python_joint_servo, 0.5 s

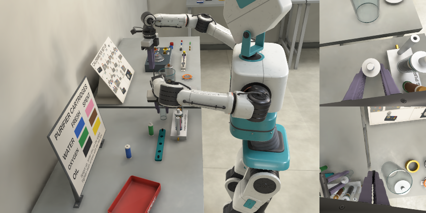R joints 110 30 -96 62 -77 102 -140, 570 -239 254, 0 0 -100, -12 -99 0, 4. L joints 99 7 -113 81 -69 46 -17, 490 -104 61, 5 -42 -91, -99 -13 0, 35. Torso joints 380. Base. Camera 136 1225 995, 22 -80 -55, -97 -23 -6
right.servo_j([1.922, 0.525, -1.683, 1.085, -1.335, 1.772, -2.451])
right.gripper.move(0.004)
left.servo_j([1.724, 0.129, -1.977, 1.410, -1.209, 0.797, -0.305])
left.gripper.move(0.035)
torso.move(0.380)
base.move(0.000, 0.000, 0.000)

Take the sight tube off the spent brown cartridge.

right.gripper.move(0.000)
left.servo_j([1.713, 0.125, -1.982, 1.403, -1.214, 0.791, -0.307])
left.gripper.move(0.052)
